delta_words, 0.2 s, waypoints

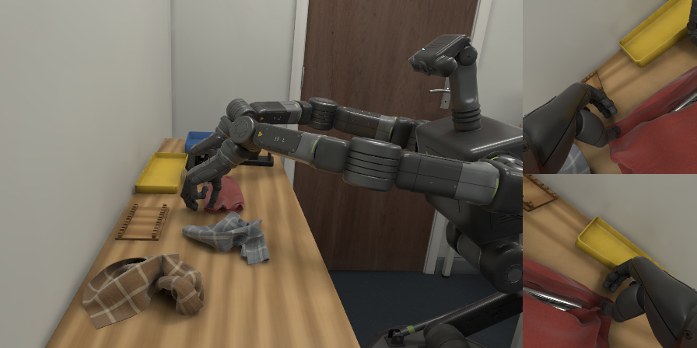R -152 415 1181, -2 100 -4, -100 -2 -5, 21, tips 15 28 124, 24 64 125, 6 64 125, -10 40 66, -22 39 59. L -125 414 977, -3 100 4, 100 3 5, 21, tips 15 -29 125, 24 -64 125, 6 -65 126, -10 -40 66, -21 -39 60. Base. Camera 1231, 2 32 95, 100 -6 0

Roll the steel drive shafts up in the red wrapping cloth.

R right 1 tipaway 0 open 4t500495501i500501500m500500500r500500499l500500499 L down 1 tipaway 0 open 3t500505501i500500500m500499500r500500499l500500500 B501499500
